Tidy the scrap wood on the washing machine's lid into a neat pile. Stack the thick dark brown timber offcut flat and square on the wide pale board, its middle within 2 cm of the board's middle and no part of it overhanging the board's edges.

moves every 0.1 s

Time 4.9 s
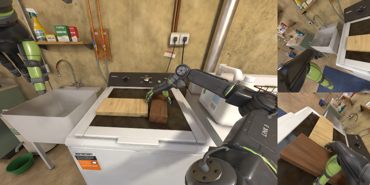C526 R525578375500600508402499522096t515479618i521610622m504611623r488612619l472603603e597548314 L433523310500600500567500426096t515512623i521394624m504394625r487393622l472396602e412503229

Rt500505503m500494503r500495503l500500501
Rt500505503i500496502m500495502r500494502
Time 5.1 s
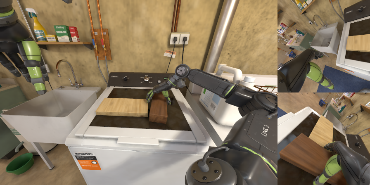C526 R525578375500600508402499522096t515482620i521606624m504607625r488609621l472603603e597548314 L432523310500600500567500426096t515512623i521394624m504394625r487393622l472396602e412503229

Rt500506503i500497501m500495500r500494501l500499501
Rt500506503i500497501m500495500r500495501l500496502
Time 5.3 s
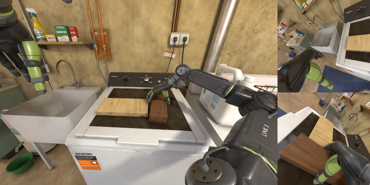C526 R525578375500600508402499522096t515485622i521604625m504604625r488605621l472602604e596548314 L432523310500600500567500426096t515512623i521394624m504394625r487393622l472396602e412503229

Rt500506503m500495500r500494500l500496502
Rt500505502i500493501m500494501r500494500l500498501
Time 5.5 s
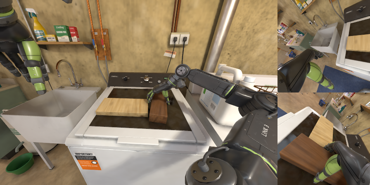C526 R525577375500600508402499522096t515487623i521603625m504601625r488602622l472599605e596548314 L432523310500600500567500426096t515512623i521394624m504394625r487393622l472396602e411503229

Rt500501500i500494500m500495500l500502499
Ri500495500m500495500r500495500l500501499
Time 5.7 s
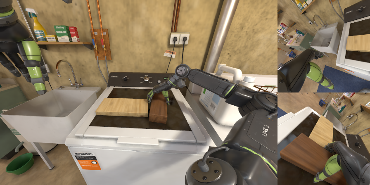C526 R525577375500600508402499522095t515487623i521597626m504598625r488599621l472600605e596548314 L432523310500600500567500426096t515512623i521394624m504394625r487393622l472396602e411503229

Ri500497500m500496500r500494500l500499501
Ri500495500m500495500r500494500l500502499
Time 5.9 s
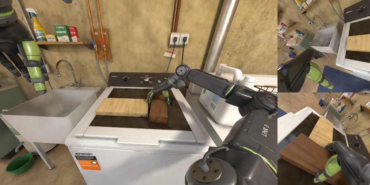C526 R525578375500600508402499522094t515487622i521595626m504595625r488595621l472599605e597548314 L432523310500600500567500426096t515512623i521394624m504394625r487393622l472396602e412503229

Rm500495500r500494500
Ri500496500m500495500r500494500l500502499
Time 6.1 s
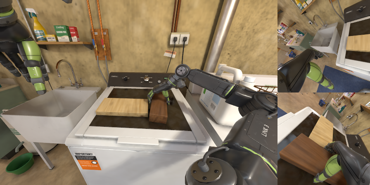C526 R525578375500600508402499522091t515486622i521592625m504593625r488592621l472602604e597548314 L432523310500600500567500426096t515512623i521394624m504394625r487393622l472396602e412503229

Ri500501500m500499500r500499500
R500501498t500522505i500494501m500497500r500498500l501490504
Rt501537504i500486500m500494499r500496500l501488505
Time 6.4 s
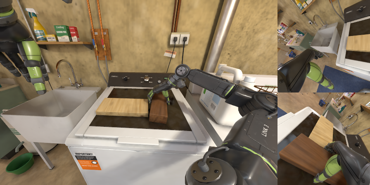C526 R525578375500600508402499522090t515487623i521592626m504592625r488592621l472600605e597548314 L433523310500600500567500426096t515512623i521394624m504394625r487393622l472396602e412503229

Rt502548501i500479499m500490499r500494500
Rt502545501m500488499
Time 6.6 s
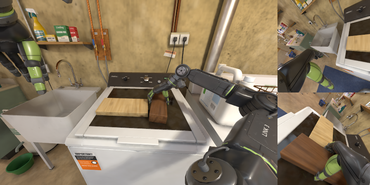C526 R525578375500600508402499521085t515493624i521593625m504593625r487593621l473593608e596548314 L433523310500600500567500426096t515512623i521394624m504394625r487393622l472396602e411503229

Rt501541500i500477499m500486499r500491501l500496502
hold
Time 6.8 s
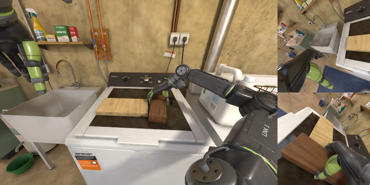C526 R525578375500600508402498521084t516494624i521593625m504593625r487593621l472593608e596548314 L432523310500600500567500426096t515512623i521394624m504394625r487393622l472396602e411503229

R499499499t499540500l500495502
R499491498r501492500
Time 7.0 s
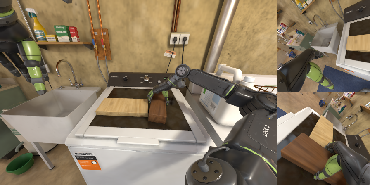C526 R525577375500600508402498521084t516494624i521593625m504593625r487593622l472592608e597548314 L432523310500600500567500426096t515512623i521394624m504394625r487393622l472396602e411503229

R499481497l501498501
R498471497500502500500
